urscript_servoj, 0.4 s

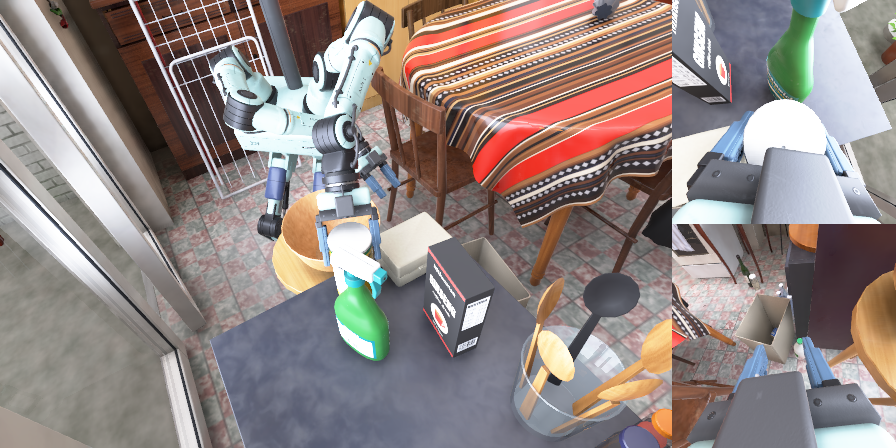R joints -33 85 39 107 -152 61 107, 122 372 680, 39 69 -61, 87 -50 -1, 52. L joints 33 28 34 75 -63 38 40, 550 396 902, 60 23 -77, 36 -93 0, 84. Torso joints 226. Camera 974 568 1479, -62 -28 -73, -29 95 -12
servoj([-0.5816, 1.4845, 0.6766, 1.8665, -2.6569, 1.0643, 1.8662]) # right
rq_move(115) # right
servoj([0.5739, 0.4945, 0.5985, 1.3064, -1.0936, 0.6594, 0.7068]) # left
rq_move(28) # left
set_torso([0.226])

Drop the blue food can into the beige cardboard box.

servoj([-0.5814, 1.4839, 0.6768, 1.8688, -2.6579, 1.0663, 1.8673]) # right
servoj([0.5727, 0.4640, 0.6390, 1.2417, -1.0204, 0.7424, 0.6206]) # left
rq_move(56) # left
